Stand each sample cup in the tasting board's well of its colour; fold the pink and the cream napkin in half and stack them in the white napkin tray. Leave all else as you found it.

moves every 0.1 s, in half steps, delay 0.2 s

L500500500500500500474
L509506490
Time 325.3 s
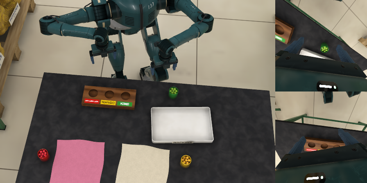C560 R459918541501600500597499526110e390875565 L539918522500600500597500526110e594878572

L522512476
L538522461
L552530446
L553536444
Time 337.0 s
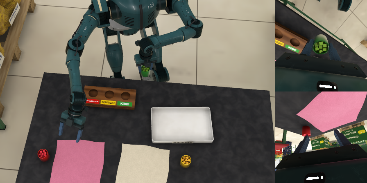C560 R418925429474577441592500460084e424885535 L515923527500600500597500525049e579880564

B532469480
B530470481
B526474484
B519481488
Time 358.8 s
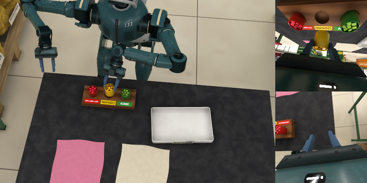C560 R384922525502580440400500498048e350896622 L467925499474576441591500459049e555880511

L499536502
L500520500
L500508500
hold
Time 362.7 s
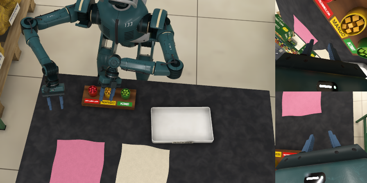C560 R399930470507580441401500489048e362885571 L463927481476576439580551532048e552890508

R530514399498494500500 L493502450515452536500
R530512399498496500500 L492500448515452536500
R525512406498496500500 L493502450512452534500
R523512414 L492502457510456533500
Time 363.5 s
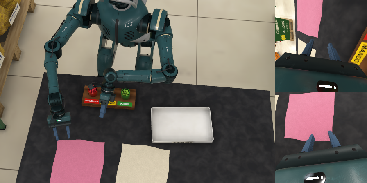C560 R410938433511580441401500483048e395894540 L460928460479577439507563577048e545899507

L492502448513450538500
L492502450513452538500
L491502451513452536500
L491502451513452536500
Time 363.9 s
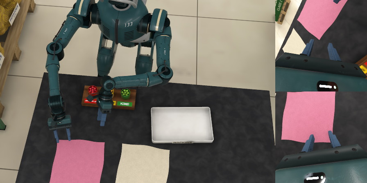C560 R409941432510580441401500483048e398896539 L458928449480578440462550578048e539902507

L491502451513452536500
L493502452513452536500
L494506456515452536500
L492510459513452536500
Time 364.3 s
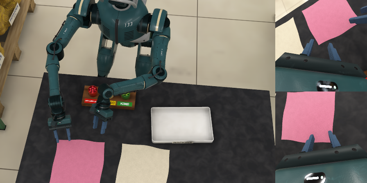C560 R409941432510580441401500483048e398896539 L456929439481579441426528561048e531904507

L494522464511460530500
L495536470507472521500
L495542479502486510500
L497542488
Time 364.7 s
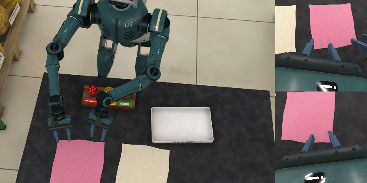C560 R409941432510580441401500483048e398896539 L454932431480580443407503536048e523904509

L499532496
L501518498500500500500
hold
L500502500
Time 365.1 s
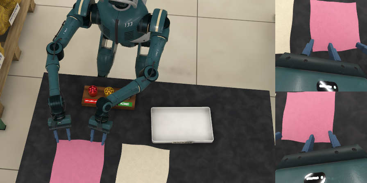C560 R409941432510580441401500483048e398896539 L454940428481580443405500532048e520907509

hold
hold
R493522497 L498522500
R489542496498502500500 L496542499500502500500
R491548496 L493548497
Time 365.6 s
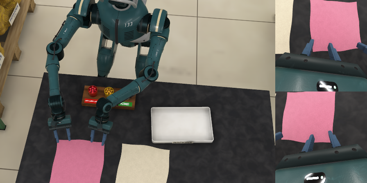C560 R409941432510580441401500483048e398896539 L454941428480580443405500532048e520907510

R496542499 L493540497498502500500
R500530500 L496530501
R500524500 L500522500
R500514500 L500512500
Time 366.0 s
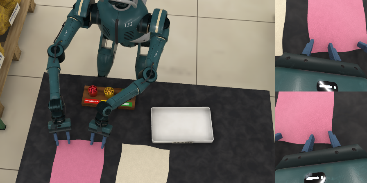C560 R408950431510579440401500484048e398901539 L453950428480579443406500533048e519911510

hold
hold
R504514499502500500500 L496506499
R508514498502500500490 L492508500502500500490
R512514499502500500490 L487508499502500500490
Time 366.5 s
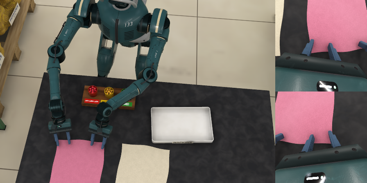C560 R408951431510579439401500484047e398902539 L453952428480579442406500533048e519913511

R518514498502500500490 L485508499500500500490
R516514498502500501490 L485508499500500500490
R520514497502500500490 L485508499502500500490
R516514496502500500490 L487508499502500500490
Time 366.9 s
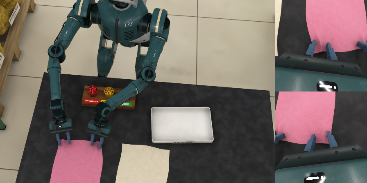C560 R409951431510579439401500484038e399902538 L451952428480579442406500533033e517912511

R516514496502500500490 L489508498500500500490
R510514498502500500492
hold
R501514498
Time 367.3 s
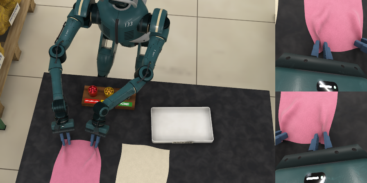C560 R412951431510579440401500484017e400902538 L448952429480579442406500533013e514911512

R501514498502500500494 L498508499502500500493
hold
hold
L498510499500500502503
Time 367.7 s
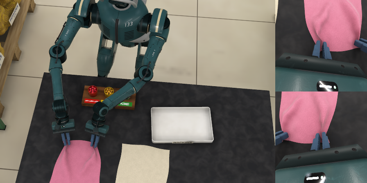C560 R412951431510579440401501484004e400902538 L448952429480579442406501533005e513911512

R502512500 L498506499
R502508500 L498504499
R500504500 L498500499502500500495
R502502500 L498496500
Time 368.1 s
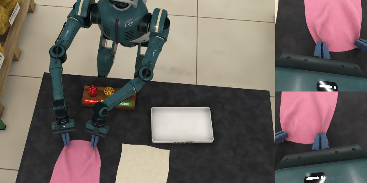C560 R412951431510579440401501484004e400902538 L448952429480579442406500533003e514911512

R502500500500500500495
hold
hold
hold
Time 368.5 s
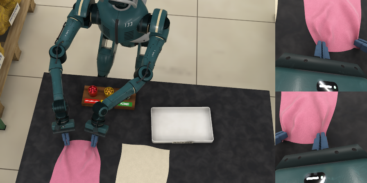C560 R412951431510579440401501484002e400902538 L448952429480579443406500533002e513911512

hold
R500500500
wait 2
R502478501 L499480502
R503454503500500502500 L497456505
R501428506 L497430507500502500500
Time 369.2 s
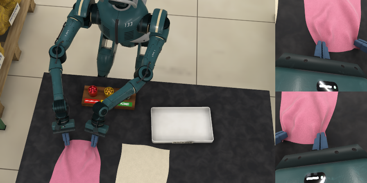C560 R413951431510579440401501484002e400902538 L448951429480580443406500533002e513911512

R502416508 L498416509
R500406510 L500406510
R500404510 L501402512
R500400510 L501400512
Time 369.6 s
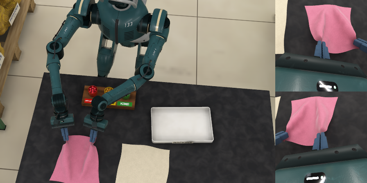C560 R413935432510579440401500484002e398894539 L448936430479579443406500534002e515905511

R500402508 L500402510
R502402508 L500402510
R502402510 L501402512
R505402513 L503402514
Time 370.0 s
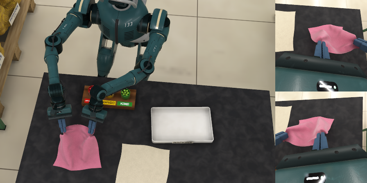C560 R413914434510579440401500484002e398884540 L448915432480580443406500534002e514894511

R510406518 L510406518502500500500
R528422532506502501500 L526422533506502499500
R544444549514504499500 L546442547512504497500e540486488
R559466560518504498500e500460516 L560464554518504498500
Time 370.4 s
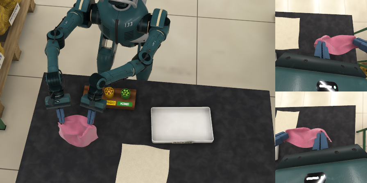C560 R415893438510580440401501484002e402874541 L449894436480580444406500534002e511881514

R565482567518506498500 L567480558520504497500
R565490569518506498500 L570490562519504495500
R565492569520506497500 L570492564519506495500
R567490568520506497500 L568490562520506497500e570498494
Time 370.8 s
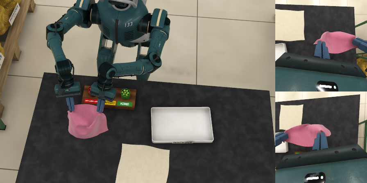C560 R428886451509586450401503488002e402866544 L462887448480586454407498537002e522880510

R569490568519504495500 L568490562520504497500e581482502
R570490570519504495500 L570490564520504497500e584472507
R568490570520506497500 L570492564520506497500e581468512
R567490568520506497500 L568490564520506497500e578468519
